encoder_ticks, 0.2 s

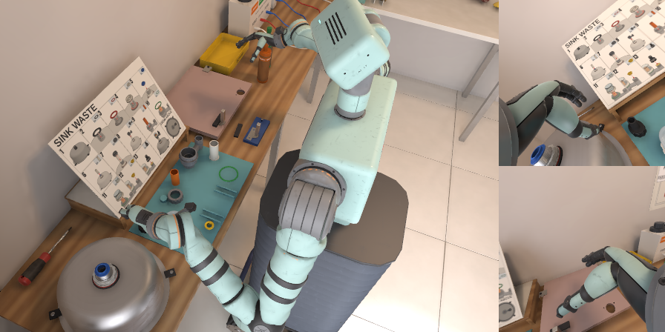R joints -17 59 28 127 74 -55 92, 421 -403 1057, 52 63 -58, 77 -64 0, 81, tips 13 -10 103, 18 89 104, 3 90 105. L joints 1 27 4 130 46 -75 42, 447 275 946, 37 -19 -91, -93 -4 -37, 46, tips 13 -10 105, 20 -69 105, 5 -69 106. Torso joints 285. Base. Camera 30 681 1839, 19 -61 -77, -93 -37 6
1851,2723,2363,3493,2889,1427,3097,81,13,-10,103,18,89,104,3,90,105,2055,2358,2091,3531,2566,1195,2531,46,13,-10,105,20,-69,105,5,-69,106,285,0,0,2048

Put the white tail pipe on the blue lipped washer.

1852,2723,2362,3492,2889,1428,3097,81,13,-10,103,18,89,104,3,90,105,2048,2263,2036,3549,2491,1190,2589,46,13,-9,105,20,-69,105,5,-69,106,285,0,0,2048
